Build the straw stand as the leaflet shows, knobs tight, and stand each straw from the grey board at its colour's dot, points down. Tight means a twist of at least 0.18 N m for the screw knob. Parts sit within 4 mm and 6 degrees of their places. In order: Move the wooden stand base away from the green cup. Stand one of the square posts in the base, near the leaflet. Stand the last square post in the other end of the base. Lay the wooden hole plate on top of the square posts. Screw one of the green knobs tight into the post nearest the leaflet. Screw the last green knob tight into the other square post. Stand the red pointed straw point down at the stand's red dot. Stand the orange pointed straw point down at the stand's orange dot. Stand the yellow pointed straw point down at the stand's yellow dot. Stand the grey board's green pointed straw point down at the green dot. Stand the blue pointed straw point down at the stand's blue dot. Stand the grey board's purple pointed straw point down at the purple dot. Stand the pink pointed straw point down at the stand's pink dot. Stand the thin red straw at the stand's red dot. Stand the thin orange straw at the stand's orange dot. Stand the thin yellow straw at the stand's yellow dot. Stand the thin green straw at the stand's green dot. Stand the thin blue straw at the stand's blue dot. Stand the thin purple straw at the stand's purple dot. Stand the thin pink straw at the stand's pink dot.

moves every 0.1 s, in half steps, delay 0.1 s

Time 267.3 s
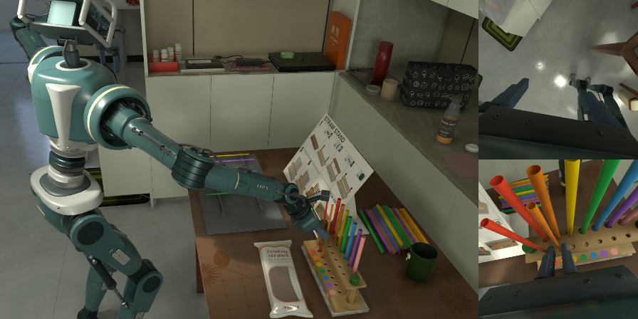C532 R572719509564576512519500402014e477640474 L373668708500600500566500424110e304622678

R424496540483480498500
R429502576470470495500
R440506607458460493500
R448508622456454493500
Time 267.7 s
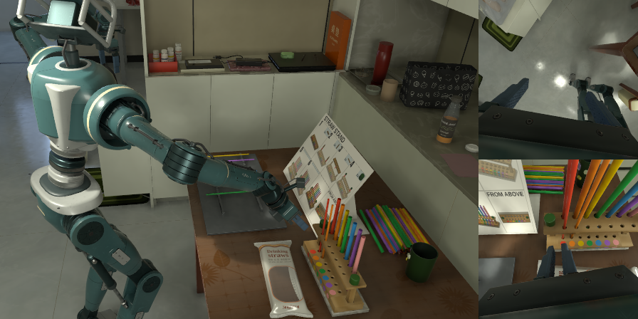C532 R558719521564576510536482409014e474637472 L373668708500600500566500425110e304622678

R449510621456452493500
R448510622454452491500
R449508621454454491500
R449508623454454491500e545564567
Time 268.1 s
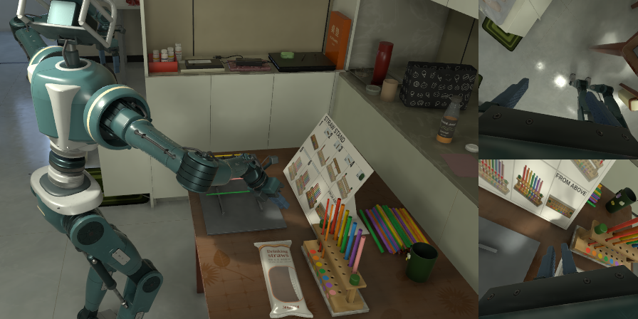C532 R546721548566574508562451439014e481647478 L373668708500600500566500424110e304622678

R449510621454454491500
R449508623454454491500
R448510622456456493500
R448510622454454491500e532548611
